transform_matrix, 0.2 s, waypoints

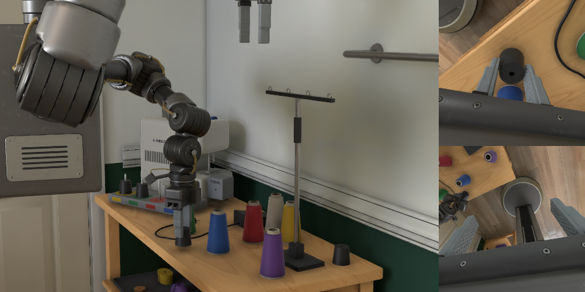R 457 26 539, 0 0 -100, 0 -100 0, 110. L 380 351 50, 0 0 -100, 62 79 0, 36. Base. Camera 39 -1218 544, 26 95 -17, 96 -27 0
right matrix: 1.000 0.000 -0.001 0.457 0.000 -1.000 -0.001 0.026 -0.001 0.001 -1.000 0.539; gripper: 0.110
left matrix: -0.788 0.616 0.000 0.380 0.616 0.788 0.004 0.351 0.002 0.003 -1.000 0.050; gripper: 0.036
base: 0.000 0.000 0.000

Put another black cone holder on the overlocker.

right matrix: 1.000 0.000 0.000 0.456 0.000 -1.000 0.000 0.027 0.000 0.000 -1.000 0.539
left matrix: -0.724 0.690 0.001 0.371 0.690 0.724 0.003 0.376 0.001 0.003 -1.000 0.087; gripper: 0.032
